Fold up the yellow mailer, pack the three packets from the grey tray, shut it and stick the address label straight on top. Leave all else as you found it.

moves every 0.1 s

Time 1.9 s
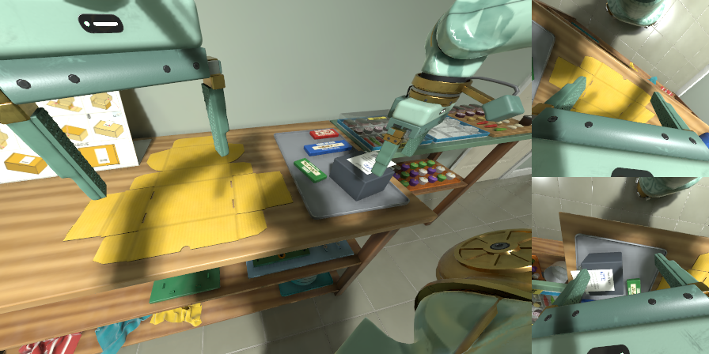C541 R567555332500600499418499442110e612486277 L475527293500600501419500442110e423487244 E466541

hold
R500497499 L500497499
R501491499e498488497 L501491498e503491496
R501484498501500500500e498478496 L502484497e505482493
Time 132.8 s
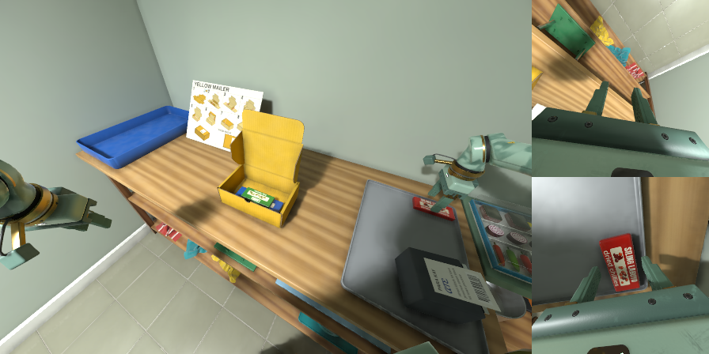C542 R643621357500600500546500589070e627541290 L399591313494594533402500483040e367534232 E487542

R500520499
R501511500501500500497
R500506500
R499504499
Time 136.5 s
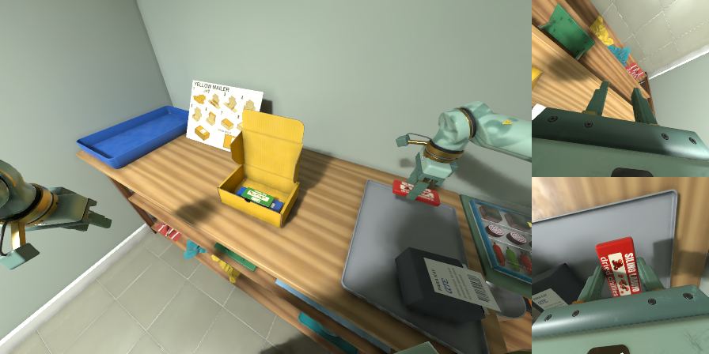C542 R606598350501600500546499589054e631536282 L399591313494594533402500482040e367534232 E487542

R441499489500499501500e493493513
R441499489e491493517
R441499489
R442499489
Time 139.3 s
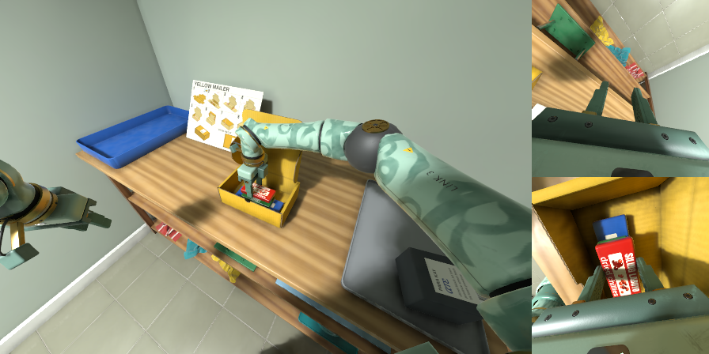C542 R489614364500600500543500590054e548542324 L399591313494594534402500482040e367534232 E487542

R501500500
R501502500
R500504500
R500505499
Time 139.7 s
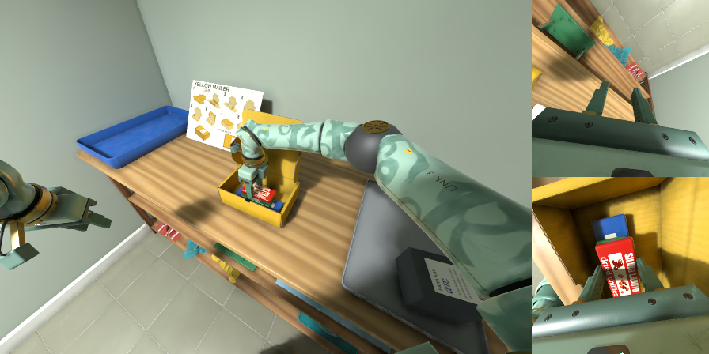C542 R490615364500600500544500590054e548543324 L399591313494594533402500482040e367534232 E487542

R500506499
R500505500
R500505500
R500505500
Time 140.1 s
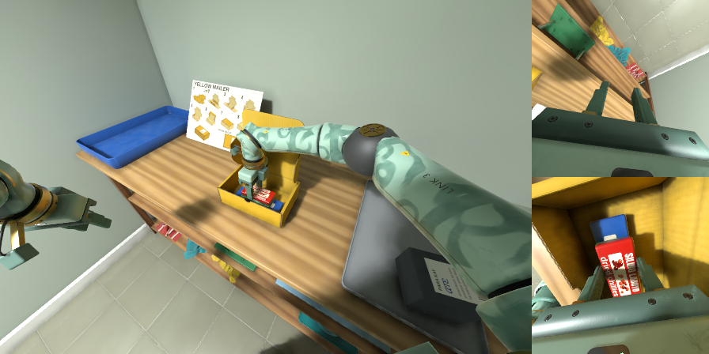C542 R489617364500600500543500590054e548544324 L399591313494594534402500482040e367534232 E487542

R500499500
hold
hold
hold
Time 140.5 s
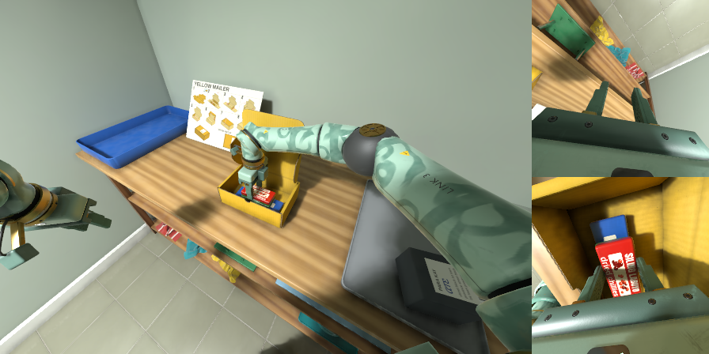C542 R489617364500600500543500590054e548544324 L399591313494594533402500483040e367534232 E487542

hold
hold
R501500499500500500520
hold
hold
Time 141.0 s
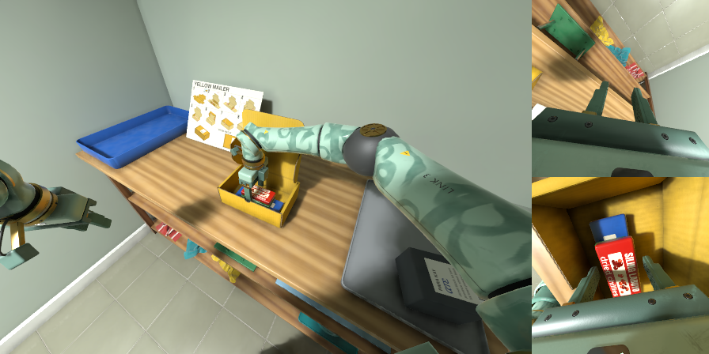C542 R490617364500600500543500590074e548544324 L399591313494594533402500482040e367534232 E487542

hold
R500495499
R500477499
R499457497
R494453485
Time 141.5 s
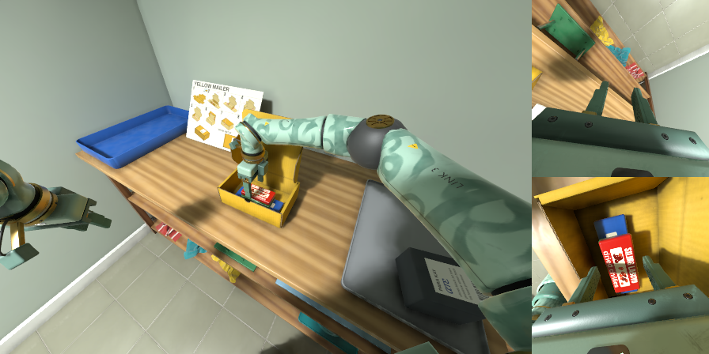C542 R489608363500600501543500590074e550538324 L399591313494594533402500482040e367534232 E487542

R489461473499499500497
R492475469501489499500
R500487471504478499497
R509494478505472500500
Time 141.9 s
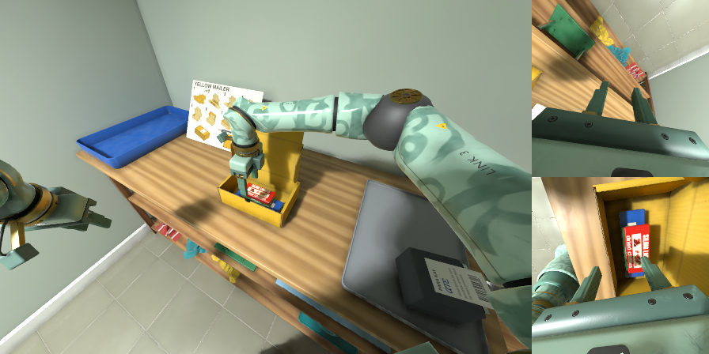C542 R487597352500600504529497596068e554529325 L399591313494594533402500483040e367534232 E487542

R514496486505470500497
R517496492505469499500
R517497493506470498497
R518496494506470497500
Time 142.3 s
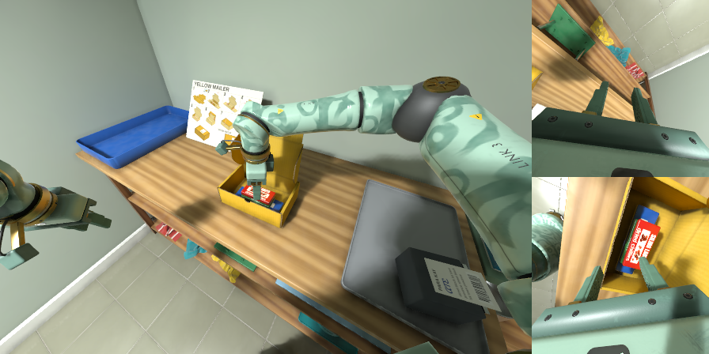C542 R493596348498599510491490599062e564525324 L399591313494594533402500483040e367534232 E487542

R518497494506470496497
R518497494506470496500
R518497494506470495497
R518496495506470495500
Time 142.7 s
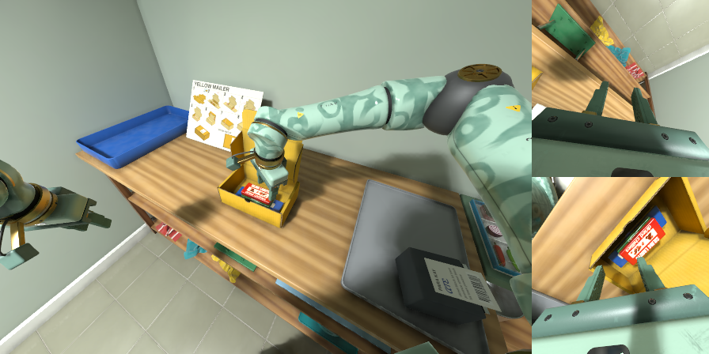C542 R501594346497598519444482581056e572521323 L399591313494594533402500483040e367534232 E487542

R518496494507471494497
R518497494507471493500
R518496494507471493497
R518497494507471492500
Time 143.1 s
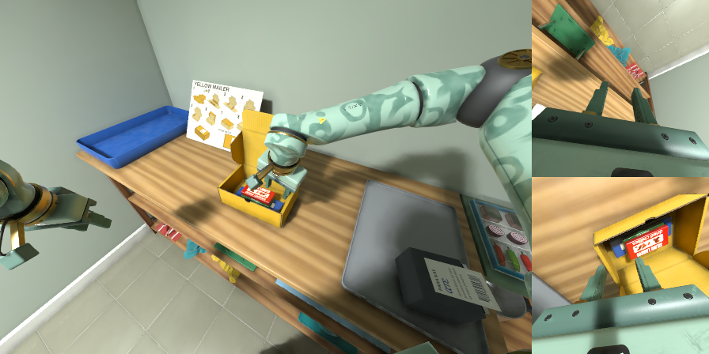C542 R509593344495596528414482548050e580517320 L399591313494594533402500483040e367534232 E487542

R518497494507471492497
R518496495507471491500
R518496495507472490497
R518497494507472490500
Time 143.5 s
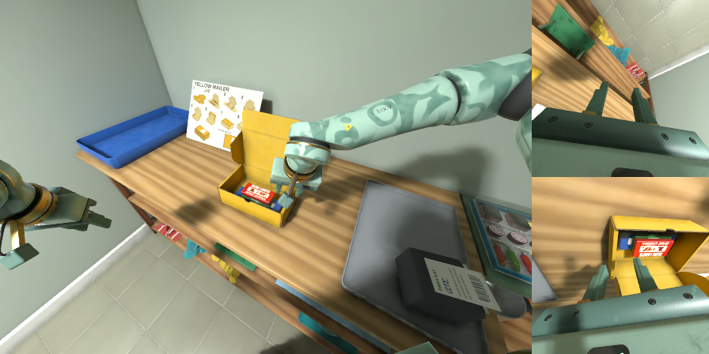C542 R516592342494593535401491507044e587513316 L399591313494594533402500483040e367534232 E487542

R516497494507474490496
R511498496504484494500
R504499499501494497500
hold
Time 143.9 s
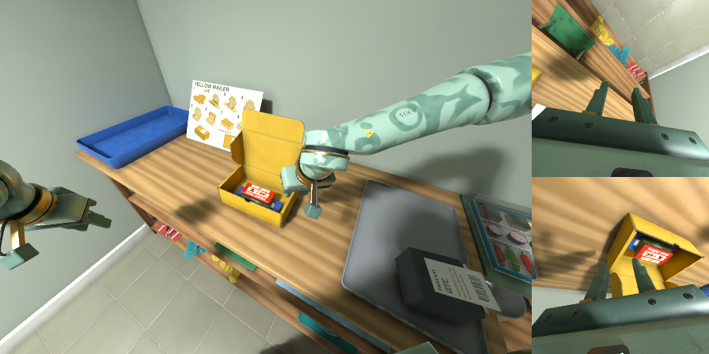C542 R521591340492592540402500481040e591510314 L399591313494594534402500482040e367534232 E487542

hold
B500501499
B502505493
R500499499 B505512482
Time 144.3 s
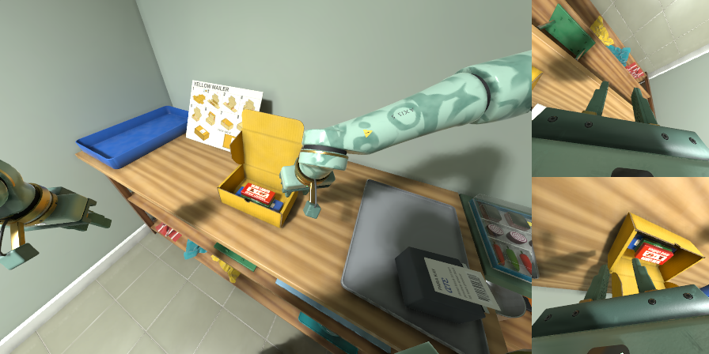C542 R521591340493592539402500481040e590510314 L399591313494594534402500483040e366534232 E487542

B510522468
B514531456
B518538444
B521544435
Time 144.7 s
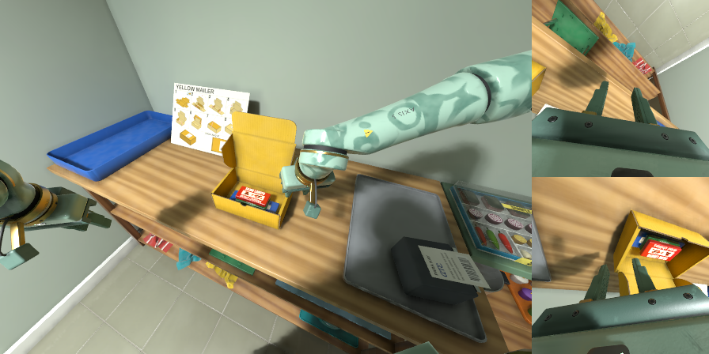C542 R521591340493592539402500481040e591510314 L399591313494594534402500482040e367534232 E487542

B524549428
B526552423
B526553422
B526554422
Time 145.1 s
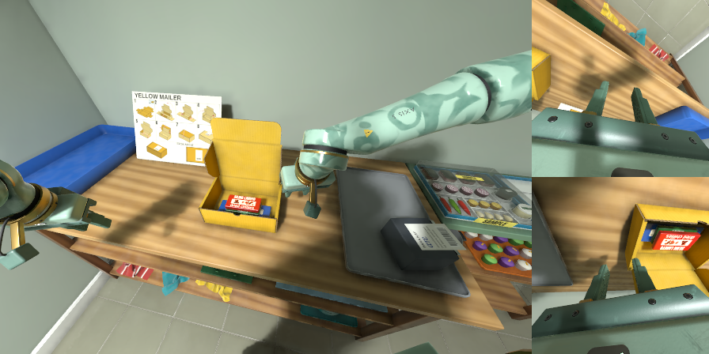C542 R521591340493592539402500481040e591510314 L399591313494594533402500482040e367534232 E487542

B525552424
B524548429
B521542438
B517536447
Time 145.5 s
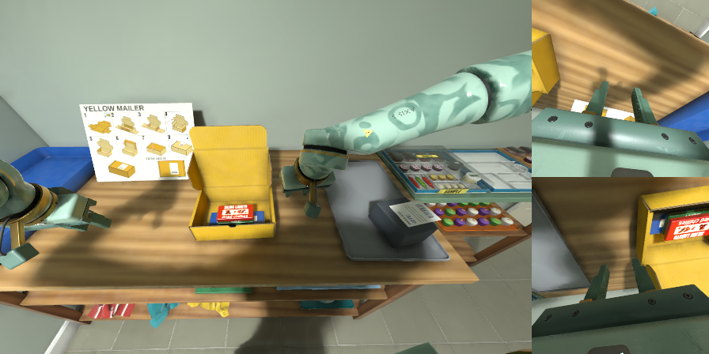C542 R521591340493592539402500481040e591510314 L399591313494594533402500483040e367534232 E487542

B513529458
B509521470
B505511484
hold
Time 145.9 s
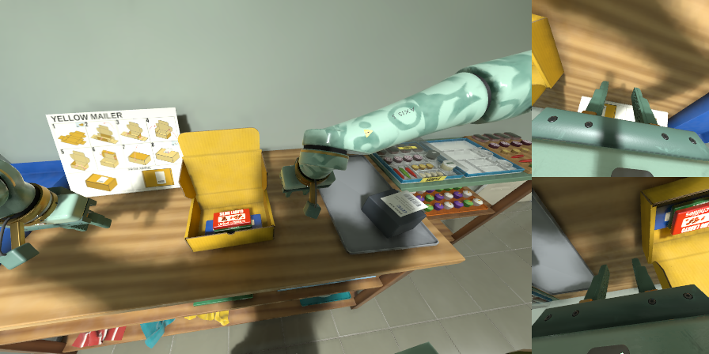C542 R521591340493592539402500481040e591510314 L399592313495594533402500483040e367534232 E487542

hold
hold
hold
hold
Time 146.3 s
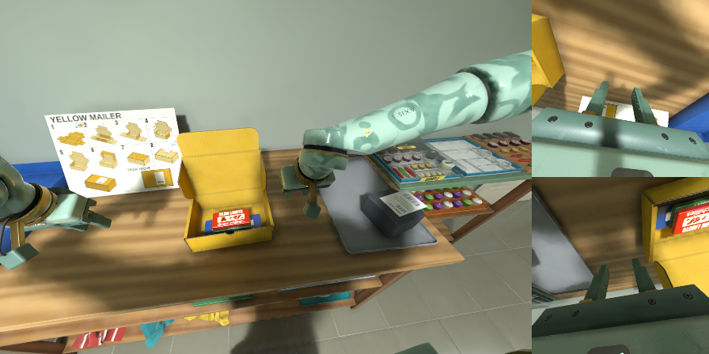C542 R521591340493592539402500481040e591510314 L399591313494594533402500482040e367534232 E487542

hold
hold
L518486506501511499500
L536472512502521498500
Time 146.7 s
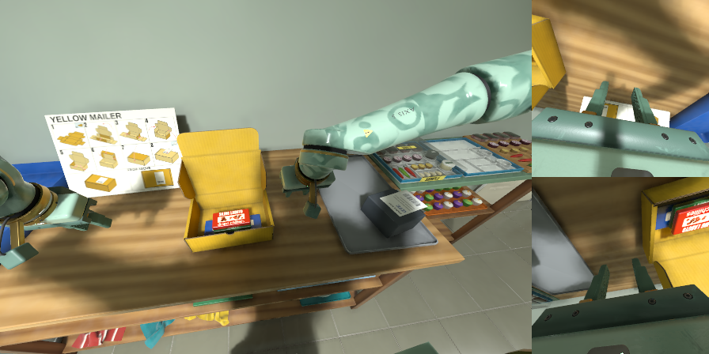C542 R521591340493592539402500481040e591510314 L401589314497594534401501488040e367533233 E487542

L545465515502526498500
L545466515502526498500
L545466516502526498500
L544466516502526498503
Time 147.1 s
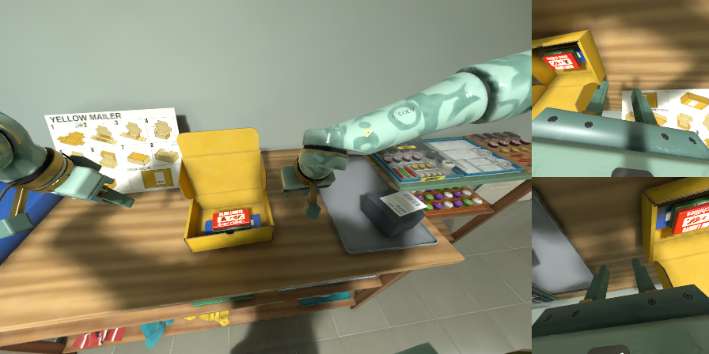C542 R521591340493592539402500481040e591510314 L420575321512593535403503525040e370528244 E487542

L545466515502527498500
L545466515502527498500
L545466515502526497500e521484532
L544466515502526497500
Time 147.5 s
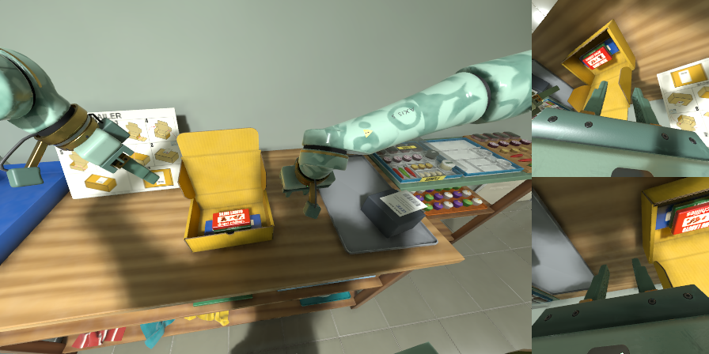C542 R521591340493592539402500481040e591510314 L436563327525592531417504556043e378522257 E487542

L543467516502526497500
R497501498 L542468520502527498500
R484510489 L533475532503528498500
R469519479 L521484543503528497500
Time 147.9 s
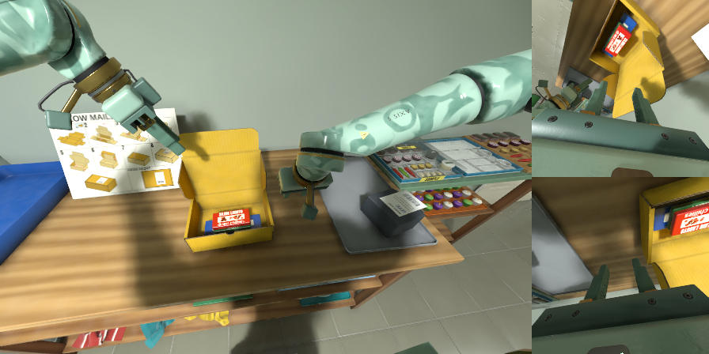C542 R520592340493592540402500482040e587511315 L453549336538590520445505584043e391518273 E487542

R462522476 L509494548502525497500
R463521477501499501500 L502498548502522498500
R475515482 L501500534502515499500
R489507490 L501501515502507500500
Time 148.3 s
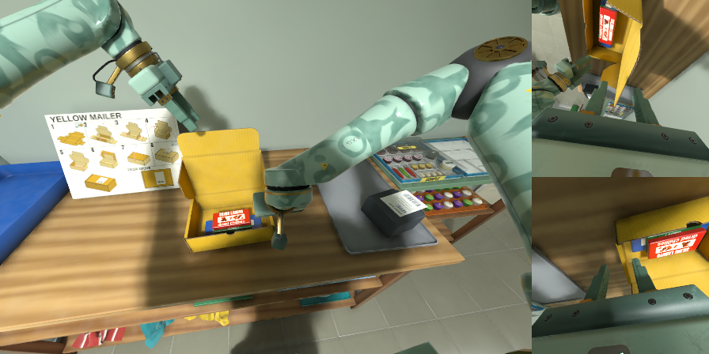C542 R505601329492591540402500481040e571515321 L457546356547588506480504598043e410520287 E487542

hold
R500499499500500500500 L498500499501499500500
hold
R500511505 L503506500
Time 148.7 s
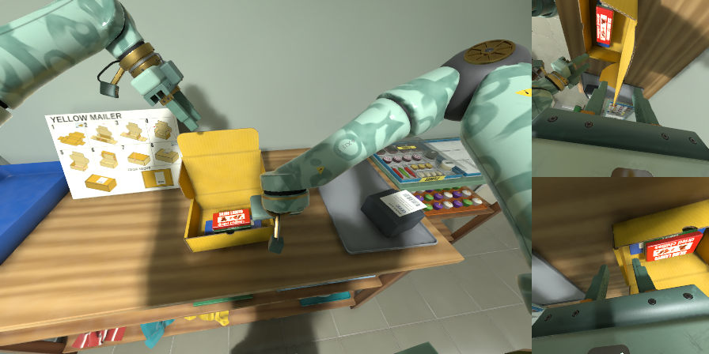C542 R504602329492591540402500481040e570515321 L457547357547588506481503598043e411521288 E487542

R499528512 L508516500500500500497
R498541517 L512524501
R497544519500500500479 L513526501501500500482
R498532514 L510519500
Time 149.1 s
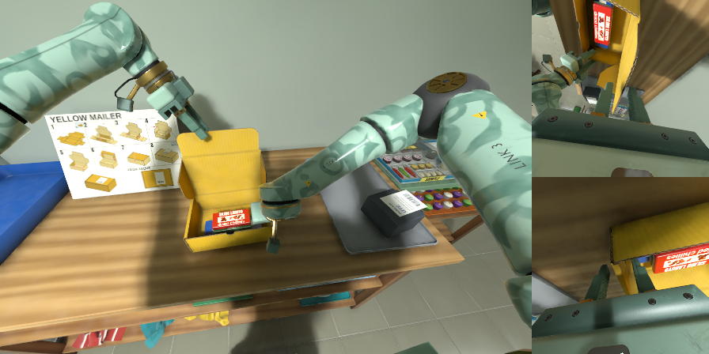C542 R503616335492591540402500481025e567526324 L461556357547588506481503598022e411526288 E487542

R499515505 L504508499
R500502500
R500499499500500500481 L500499499500500500485
hold
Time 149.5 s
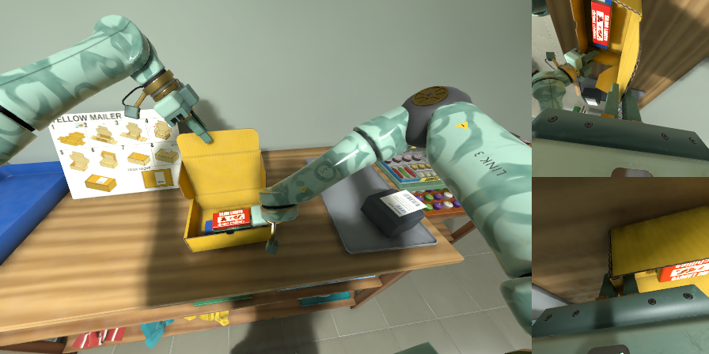C542 R503620337492591540402500481009e566529325 L462558357547588507481502598004e410527289 E487542

R500499500
L500499498503500501500
L500499496507500501500
L501499495510500502500
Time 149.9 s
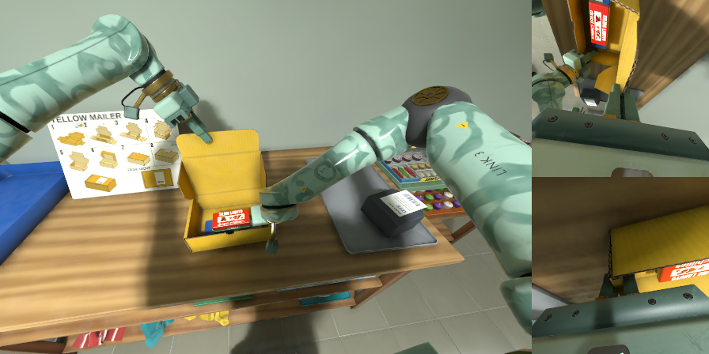C542 R503620337492591540402500481009e566528325 L462558357546588511481498598004e408528287 E487542

L501500495511500502500
L501500496512500502500
L501500496512500501500
L500500495512500502500
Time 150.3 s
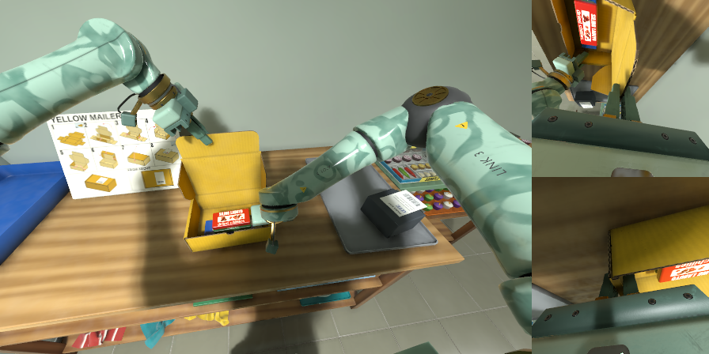C542 R503620337492591540402500481009e566529325 L463558355543587525482481596005e400530283 E487542

L500501495511500502500
L500502495513500502500
L501502494516500503500
L501504493518500503500
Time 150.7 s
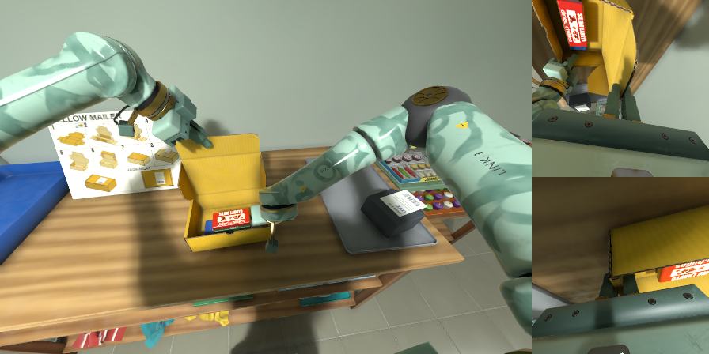C542 R503620337492591540402500481009e566529325 L463558353540582542483462591006e394532279 E487542

L501504493519500503500
L500506494518500503500
L500507494518500503500
L500507495519500504500
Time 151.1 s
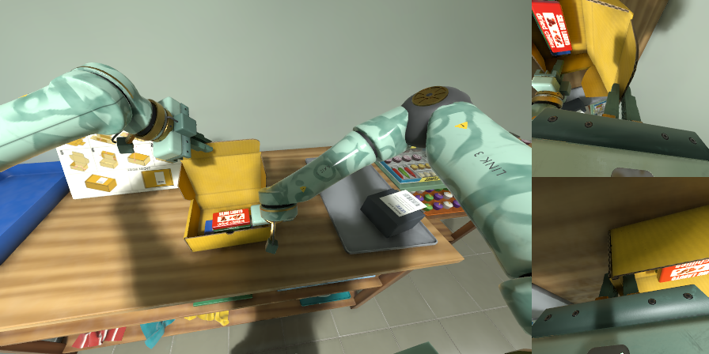C542 R502620337492591540402500481009e565529325 L464559350536570561485439578006e388537274 E487542

L500508495519500504500
L500508496518499503500
L500508496518499503500
L500508496518500503500
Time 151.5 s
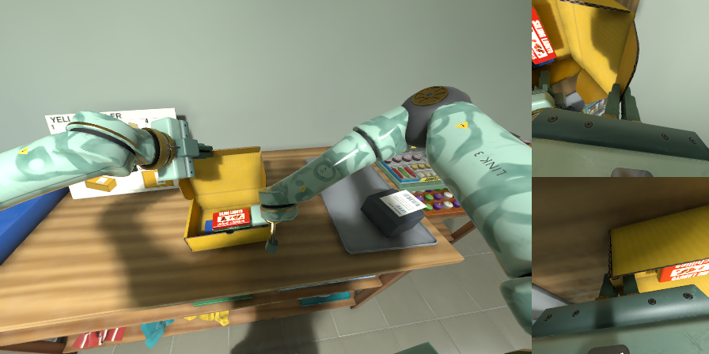C542 R503620337492591540402500481009e566529325 L464562348533553578489420559005e384545270 E487542

L500508496518500503500
L500508497518499503500
L499509498519499503500
L499507499514500503500
